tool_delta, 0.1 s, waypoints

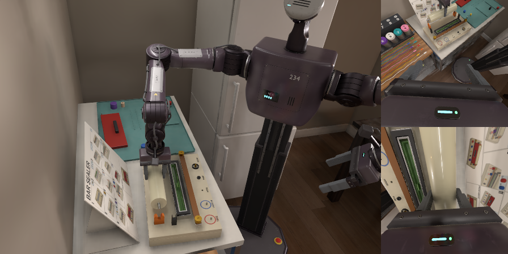R -86 807 826, -1 100 0, -98 -1 -19, 55. L 411 542 588, -59 74 33, 49 0 87, 110. Base. Camera 1830, 4 57 82, 100 -6 0

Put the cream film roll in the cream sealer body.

R501499524501501499494 L500500500 B499499500
